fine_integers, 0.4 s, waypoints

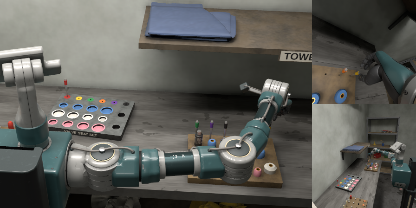R 508 -684 133, 7 -3 -100, 92 -39 8, 22, tips 15 28 125, 24 65 125, 6 65 126, -10 41 66, -21 39 59. Base. Camera -797 -336 1058, 83 3 -56, 5 -100 2
50787,-68355,13277,25675,16927,632,2154,1486,2834,12486,2400,6469,12544,579,6506,12567,-977,4055,6588,-2116,3922,5930,0,0,0

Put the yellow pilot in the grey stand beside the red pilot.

50668,-68310,10123,25526,16994,714,2150,1493,2821,12489,2398,6475,12543,576,6512,12564,-980,4061,6586,-2091,3914,5935,20,-80,2
